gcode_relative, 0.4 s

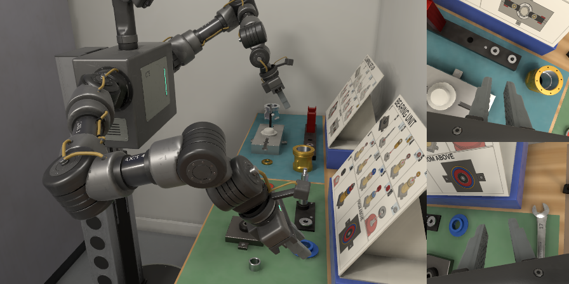R 606 -506 154, 54 34 -77, 31 -93 -19, 30. L 535 267 204, 47 10 -88, 21 -98 0, 19. Base. Camera 597 -1110 608, -23 90 -37, 97 23 -4

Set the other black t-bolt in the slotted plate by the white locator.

T1 G91 G1 X44.1 Y-56.4 Z-18.4 A-6.1 B2.4 C-14.4 S29.9
